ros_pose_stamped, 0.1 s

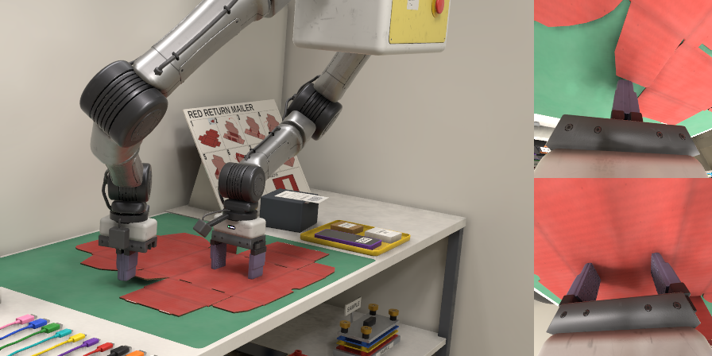R 224 66 15, 0 0 -100, 100 -3 0, 80. L 335 272 27, 0 0 -100, -97 -25 0, 0. Camera -702 1506 546, 51 -84 -20, -85 -53 7
right_pose: {position: {x: 0.2241, y: 0.0656, z: 0.0147}, orientation: {x: 0.716, y: 0.698, z: 0.000, w: 0.000}}
right_gripper: {position: 0.0800}
left_pose: {position: {x: 0.3350, y: 0.2718, z: 0.0268}, orientation: {x: -0.789, y: 0.614, z: 0.001, w: 0.001}}
left_gripper: {position: 0.0000}

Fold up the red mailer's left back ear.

right_pose: {position: {x: 0.2231, y: 0.0652, z: 0.0028}, orientation: {x: 0.717, y: 0.697, z: 0.000, w: 0.001}}
left_pose: {position: {x: 0.3346, y: 0.2783, z: 0.0140}, orientation: {x: -0.790, y: 0.614, z: 0.000, w: -0.001}}
left_gripper: {position: 0.0011}
